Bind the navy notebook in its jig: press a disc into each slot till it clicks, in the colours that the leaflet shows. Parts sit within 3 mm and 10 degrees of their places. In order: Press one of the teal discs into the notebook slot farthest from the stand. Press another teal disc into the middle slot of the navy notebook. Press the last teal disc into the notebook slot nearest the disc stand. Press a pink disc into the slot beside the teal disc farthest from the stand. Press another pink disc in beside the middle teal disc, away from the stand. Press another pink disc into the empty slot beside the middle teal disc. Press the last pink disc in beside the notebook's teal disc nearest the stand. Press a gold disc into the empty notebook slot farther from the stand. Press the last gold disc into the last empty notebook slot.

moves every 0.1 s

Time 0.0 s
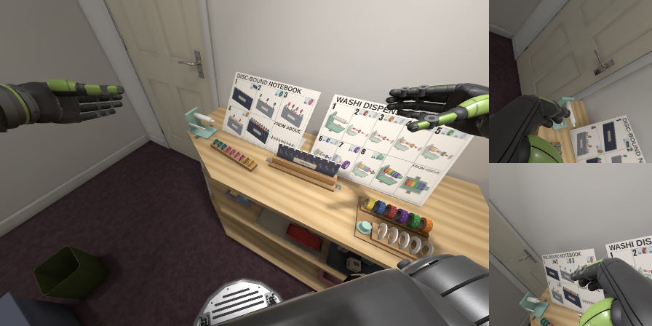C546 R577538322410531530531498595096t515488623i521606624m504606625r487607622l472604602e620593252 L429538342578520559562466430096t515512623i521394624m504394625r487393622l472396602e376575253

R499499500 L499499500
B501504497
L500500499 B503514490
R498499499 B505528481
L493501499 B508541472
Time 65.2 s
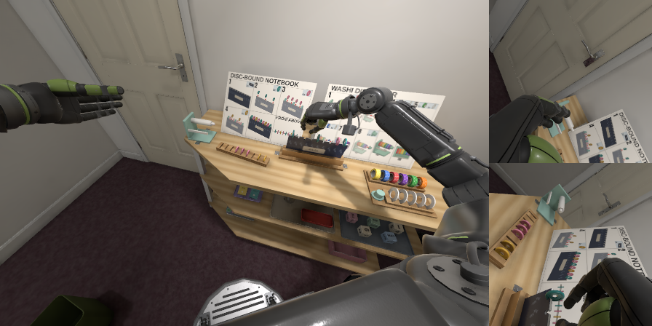C546 R560592382500593536415481550005t515533624i516561625m507543573r490541563l478540558e617569290 L429539342578520559562466430096t515512623i521394624m504394625r487393622l472396602e376575252

R446500503504501497500r500500502
R446504503504501497500r500500502
R447508503503500497500
R449514503503500497500r500499501l501499501
R451520503503501498500
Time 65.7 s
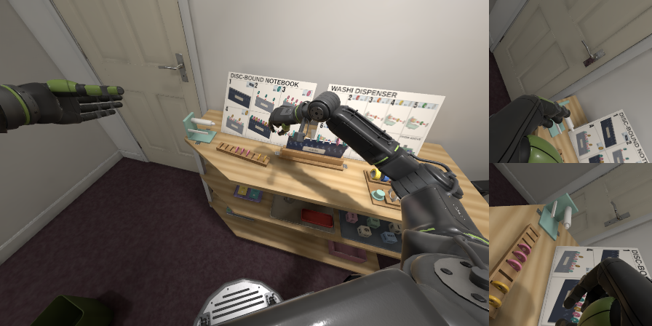C546 R531598385506591541415483550005t515533624i516561625m507543574r490540566l478539559e603577304 L429539342578520559562466430096t515512623i521394624m504394625r487393622l472396602e376575252

R454525503503501498500
R456529503503500498500
R457531503503500498500
R459531502503500498500
R470528501502500498500
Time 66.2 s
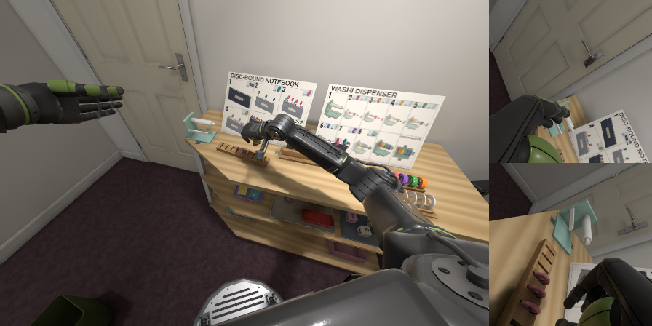C546 R508614387510589545414485549005t515533624i516561625m507543574r490540566l479539560e585588311 L429539342578520559562466430096t515512623i521394624m504394625r487393622l472396602e376575252

R482523500502500499500
R493512500
R499503499
hold
hold
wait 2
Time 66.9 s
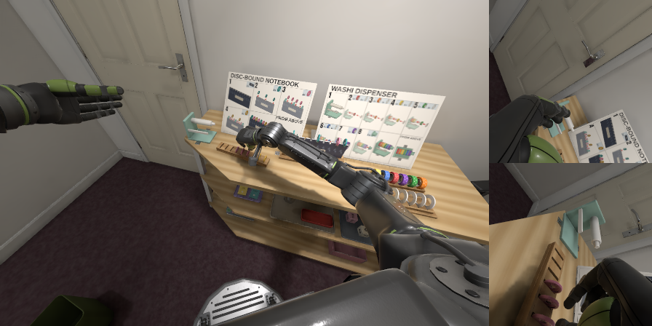C546 R504619388510588546414484549005t515533624i516561625m507543574r490540566l479539560e581591311 L429539342578520559562466430096t515512623i521394624m504394625r487393622l472396602e376575252

R502499500
R503499500
hold
hold
hold
R502505498
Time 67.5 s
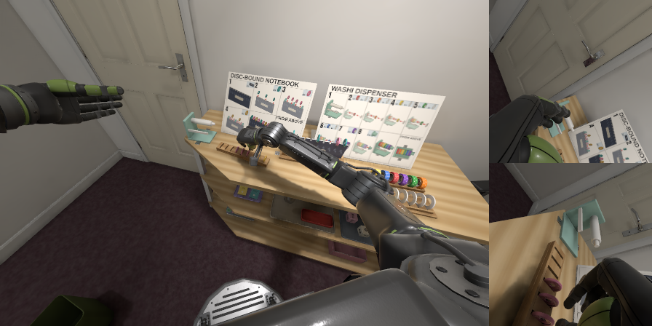C546 R505619388510588546414484549005t515533624i516561625m507543574r490540566l479539560e582591311 L429539342578520559562466430096t515512623i521394624m504394625r487393622l472396602e376575252

R503512497
R503514498
R501513499t500505500i500495500
R500508499
R499502499t500505500i501495500
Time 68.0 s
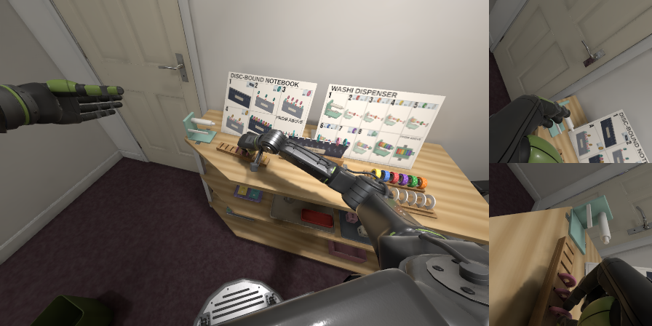C546 R506626387511588546414485549000t515537624i516557626m507543574r490540566l479539560e582594309 L429539342578520559562466430096t515512623i521394624m504394625r487393622l472396602e376575252

R499499500t500505500i501495500
Rt500504500i501495500
R500499500t500501500i500497500
Rt501509496i502490496m500500499r500500499l500500499
Rt502519492i503481491m500500497r500500497l500500497
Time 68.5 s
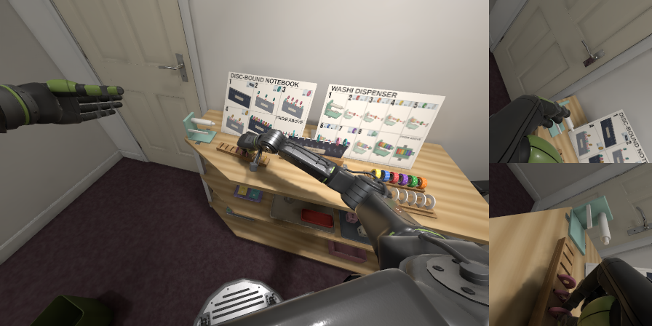C546 R505626388510588546414485549000t515539624i517554626m507543574r490540566l479539559e581594309 L429539342578520559562466430096t515512623i521394624m504394625r487393622l472396602e376575252

Rt503526488i504476487l501500497
R500497499i504477488m500500497r500500497
R500489499m500500497r500500497l501501497
R502479499m500500497
R507467499m500500497r500500497
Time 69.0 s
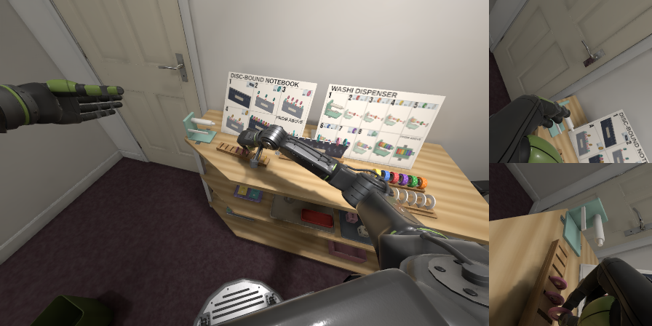C546 R506620387510588546414484549000t515540624i516554625m507544569r491540561l479540555e582592310 L429539342578520559562466430096t515512623i521394624m504394625r487393622l472396602e376575252

R514459498499499500500m500500497r500500497l500500498
R527459497497498501500
R539465497496497501500t504524489m500500497r500501497l500500498
R545468497497497502500e533476492
R547469497497498502500
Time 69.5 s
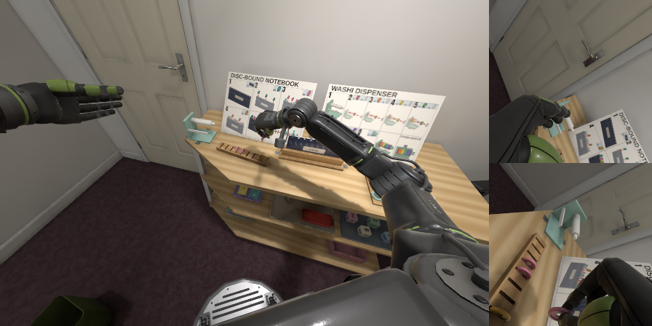C546 R524600386507590542413485546000t515540624i516554625m507544565r491541557l479540552e595581309 L429539342578520559562466430096t515512623i521394624m504394625r487393622l472396602e376575252

R548472497496498501500m500501498r499501499l500501499
R549476497496497501500
R551483497496496501500
R553489497496496502500r500502499l500501499
R554493497496497502500
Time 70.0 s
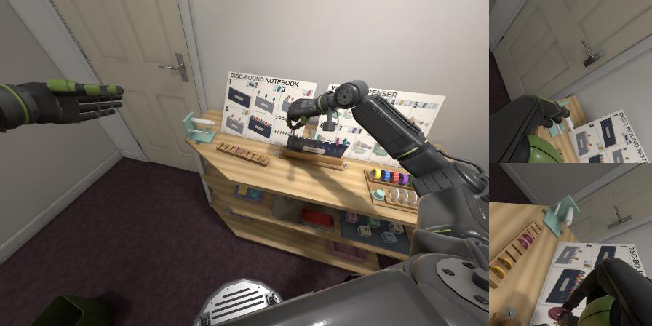C546 R551591385502593536410485542000t515540624i516554625m507545563r490542556l478541551e609572300 L429539342578520559562466430096t515512623i521394624m504394625r487393622l472396602e376575252

R554496497496497501500
R554498496495497501500
R553499497496497502500
R548502497496497501500
R540506497497497501500
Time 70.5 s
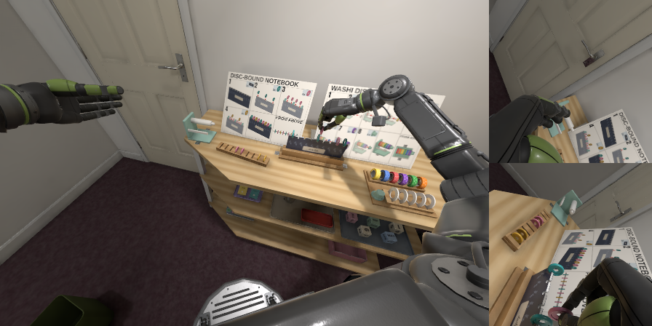C546 R579591383497596529408486538000t515540624i516554625m507545563r490543556l478542551e616568292 L429539342578520559562466430096t515512623i521394624m504394625r487393622l472396602e376575252

R524512498498498500500
R510517498
R501512499
hold
R499499499
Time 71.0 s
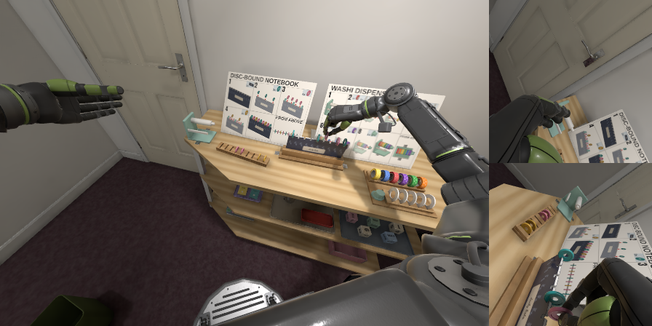C546 R584597382497596528408486537000t515540624i516554625m507545563r490543556l478542551e617569291 L429539342578520559562466430096t515512623i521394624m504394625r487393622l472396602e376575252

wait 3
R499498499
R498498498
hold
Rt505524489
hold
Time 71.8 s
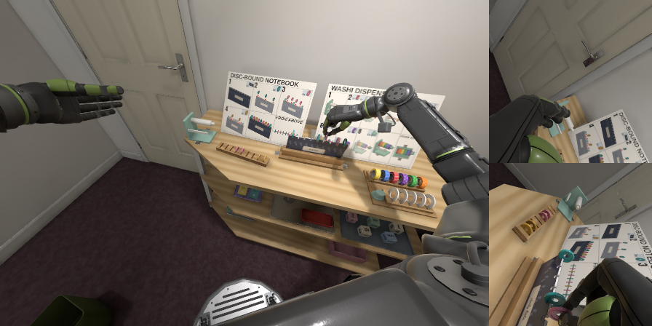C546 R584597382497596528408486537000t515540624i516554625m507545563r490543556l478542551e617569291 L429539342578520559562466430096t515512623i521394624m504394625r487393622l472396602e376575252

hold
R499501499500501500500
R499504499
R499506498
R499506498
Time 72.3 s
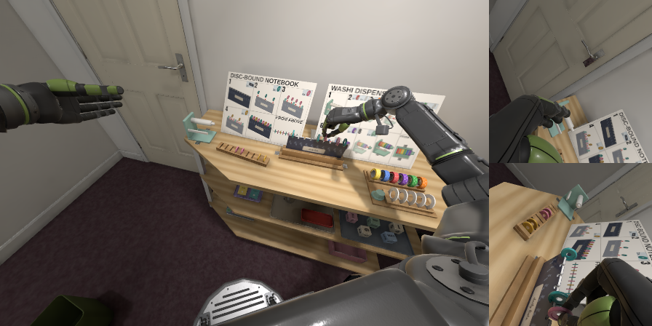C546 R583599382497596527408486538000t515540624i516554625m507545563r490543556l478542551e617569290 L429539342578520559562466430096t515512623i521394624m504394625r487393622l472396602e376575252

R500506499
R500506499
R499503499
hold
hold
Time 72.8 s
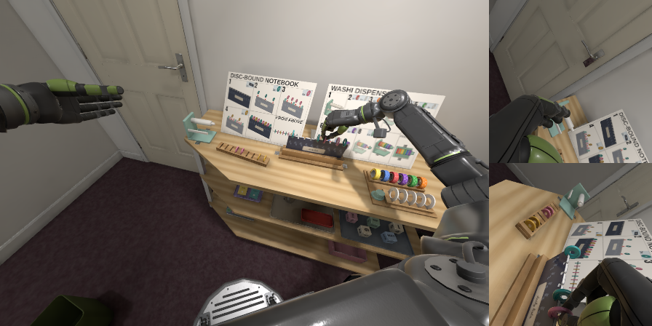C546 R584601382497596528408486538000t515540624i516554625m507545563r490543556l478542551e617570290 L429539342578520559562466430096t515512623i521394624m504394625r487393622l472396602e376575252

R500499499501500502500
R501499499501500503500
R501503499
R500506499
R499509499
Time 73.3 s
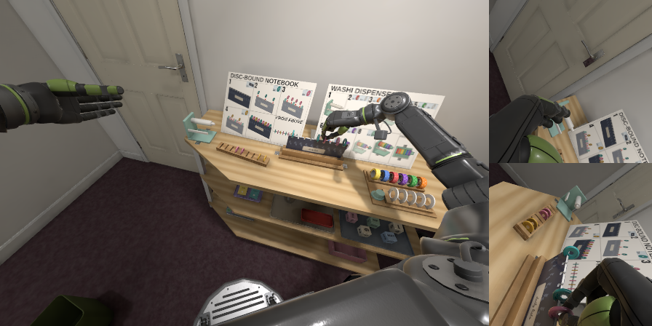C546 R584602383494595529409483538000t515541623i516554625m507545563r490543556l478542551e618571290 L429539342578520559562466430096t515512623i521394624m504394625r487393622l472396602e376575252

R500512500
R500512500
Rt504523490i505476488
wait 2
R499501499e501496500
R499493498
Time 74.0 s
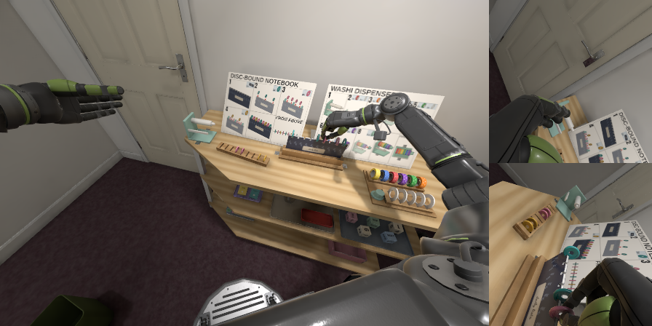C546 R584602383494596529409483538000t514541623i516555625m507545563r490543556l478542551e618570290 L429539342578520559562466430096t515512623i521394624m504394625r487393622l472396602e376575253

R500492499
hold
hold
hold
R499497499
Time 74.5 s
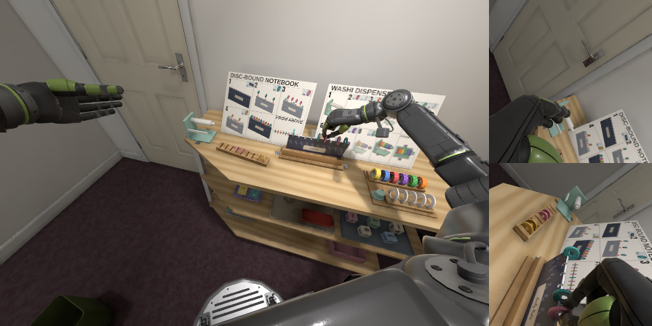C546 R584600382495596528409484538000t514541624i516555625m507545563r490543556l478542551e618569289 L429538342578520559562466430096t515512623i521394624m504394625r487393622l472396602e376575252

hold
hold
R499501499
R499503499t503518493i504481492
R500502499t501506498i501493498
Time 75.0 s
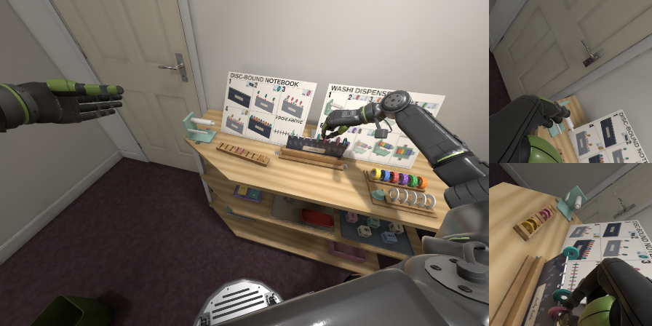C546 R584601382495596528409484538000t514541624i516555625m507545563r490543556l478542551e618570289 L429539342578520559562466430096t515512623i521394624m504394625r487393622l472396602e376575252

Rt500499500i500501500
Rt500497500i500503500
Rt500496500i499504500
hold
Ri500502500m500500501
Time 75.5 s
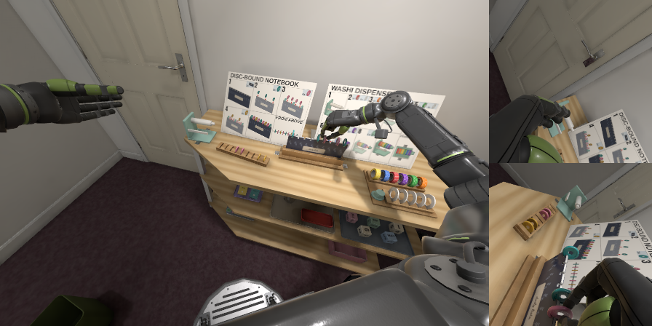C546 R584601382494596528409484538000t514537624i516559626m507545563r490543556l478542551e618570289 L429539342578520559562466430096t515512623i521394624m504394625r487393622l472396602e376575252

Rt501497500m500499505r500499502l500499501
Rm500499504r500498506l500498505
Rm499499507r500498505l500498504
R499497499l501499506
R499486499t500499501m500500505r500498503
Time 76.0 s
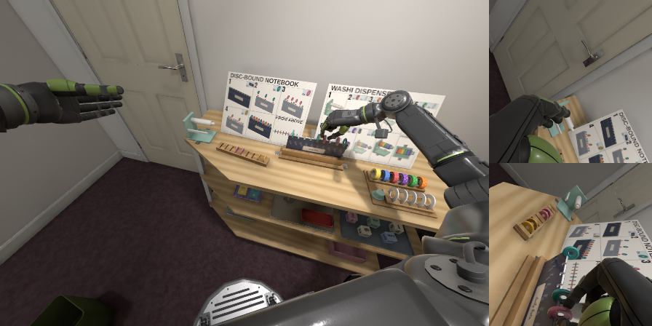C546 R584600382495596528409484538002t515534624i516560626m506543571r490541561l478539556e618570289 L429539342578520559562466430096t515512623i521394624m504394625r487393622l472396602e376575252

R496476499m500500502r500498503l501500504
R482476500502501499500m500500502r500499503l500500502
R465484501503502499500t500499500i499501500m500500502
R454492502503503498500r500501501l500500501
R450496503503503498500r500501501
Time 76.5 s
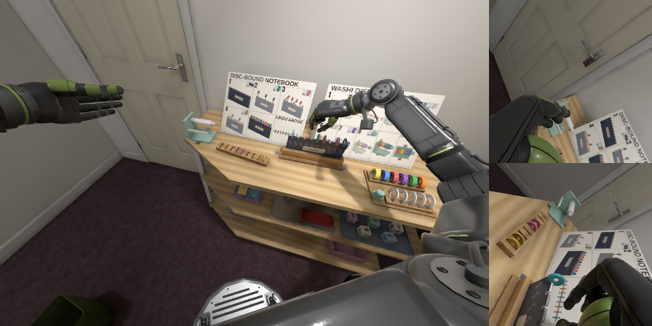C546 R568592384498595532410484540004t515533625i515561626m506543574r490539565l479539559e616569293 L429539342578520559562466430096t515512623i521394624m504394625r487393622l472396602e376575252

R448499503504503499500r500501501
R448499503504503499500
R448501503504502498500r500500501
R448503503504502498500e479506520
R449508503504503498500
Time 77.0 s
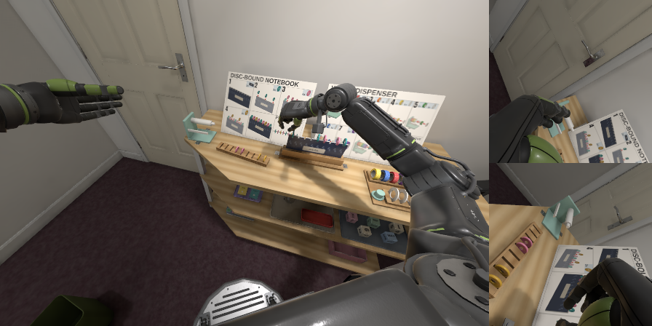C546 R540594387503592538411485543005t515532624i515561626m506543574r490540566l479539560e606573302 L429539342578520559562466430096t515512623i521394624m504394625r487393622l472396602e376575252

R451512503504503499500
R453518502503503499500
R455522502503502498500
R456525502503502498500
R457526503503503499500
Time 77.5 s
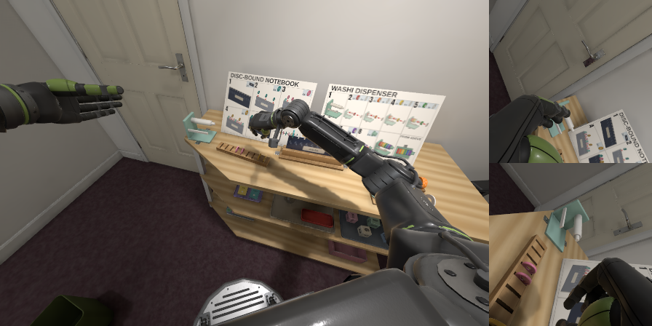C546 R515605389508590543413485547005t515532624i515561626m506543574r490540566l479539560e591581311 L429539342578520559562466430096t515512623i521394624m504394625r487393622l472396602e376575252

R458527503504502499500
R460527502504502499500
R471524501
R483520500501501499500
R494512500
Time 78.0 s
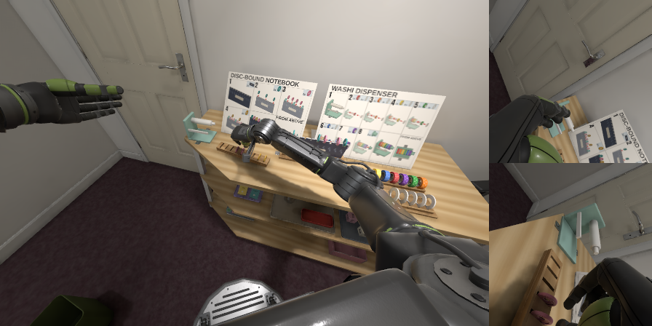C546 R499619390511588546414485549005t515532624i515561626m506543574r490540566l479539560e576590314 L429539342578520559562466430096t515512623i521394624m504394625r487393622l472396602e376575252

hold
hold
hold
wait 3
R502499500
hold
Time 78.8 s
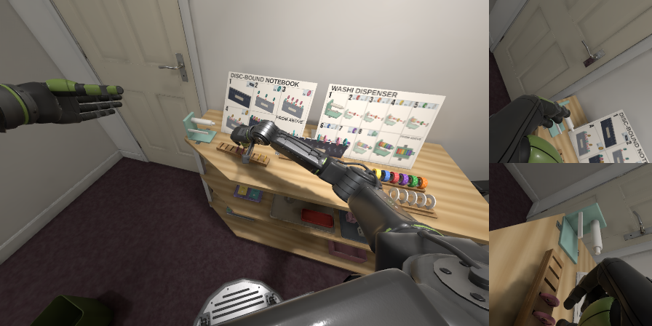C546 R499619390511588546414485549005t515532624i515561626m506543574r490540566l479539560e576590314 L429539342578520559562466430096t515512623i521394624m504394625r487393622l472396602e376575252

hold
hold
R502505498
R503511498
R503514498
R501513499t501505500i501494500
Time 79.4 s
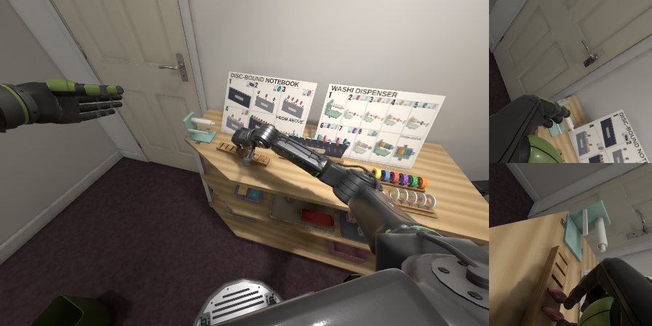C546 R500623390511588546414485549005t515532624i515561626m506543574r490540566l479539560e576592312 L429539342578520559562466430096t515512623i521394624m504394625r487393622l472396602e376575252

R500507500
Rt500505500i501494500
R499499500t500505500i501494500
Rt500505500
Rt501505498i501494498
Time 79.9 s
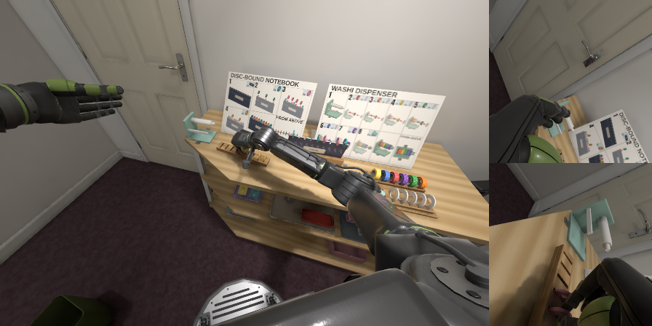C546 R499626390511588546414485549000t515538625i516555626m506543574r490540566l479539560e576593312 L429539342578520559562466430096t515512623i521394624m504394625r487393622l472396602e376575252

Rt502514494i503485493m500500497r500501498l500500498
Rt503523489i504476488r500500497l501500497
Rt503524489i504475487m500500497
R500497499m500500497r500500497l501501497
R500490499m500500497r500500497
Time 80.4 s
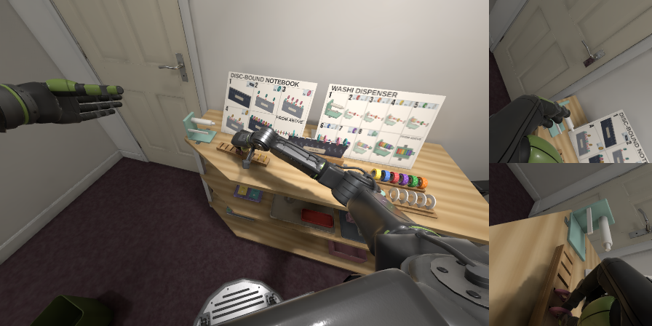C546 R499626390511588546414485549000t515540624i517553625m506543571r491540563l479540557e575593312 L429539342578520559562466430096t515512623i521394624m504394625r487393622l472396602e376575252

R501481499m500500497l500500498
R506470499m500500497r500500497l500500498
R512462499500499501500
R525462498498498501500m500500497r500500497l500501498
R537466497497498501500
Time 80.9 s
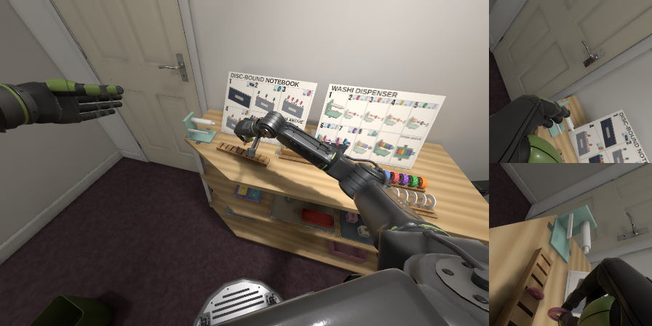C546 R505610390510589545414485548000t515540624i517553625m507544566r491540559l479540553e581586314 L429539342578520559562466430096t515512623i521394624m504394625r487393622l472396602e376575252

R543470497496497501500t504523490m500500497r499501498l500501498
R545471497496497501500
R545473497496497501500
R546476497496497501500m500501499r500501499l500501499
R548480497496497501500
